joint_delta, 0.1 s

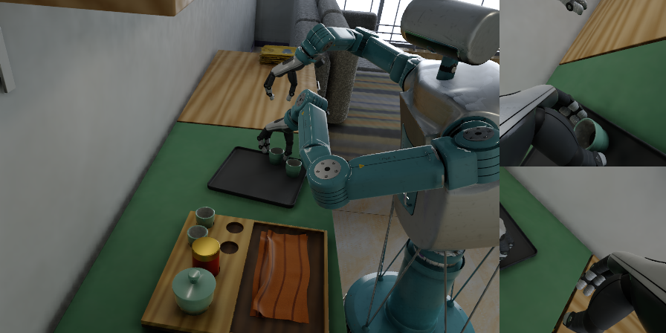R joints 113 68 -83 125 -111 80 -122, 530 -280 151, 0 0 -100, 100 0 0, 39, tips 15 20 125, 21 74 125, 4 74 125. L joints 85 6 -74 98 42 -82 51, 527 -97 40, 0 0 -100, -83 56 0, 57, tips 15 -10 125, 21 -83 125, 4 -83 125. Torso joints 155. Base. Camera 539 1007 659, 5 -85 -52, -99 -10 6

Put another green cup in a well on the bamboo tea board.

R500500500500500500500499t500500500i500499500m500500500 L498500499501498501501499t500500500i500501500m500501500 B500500500
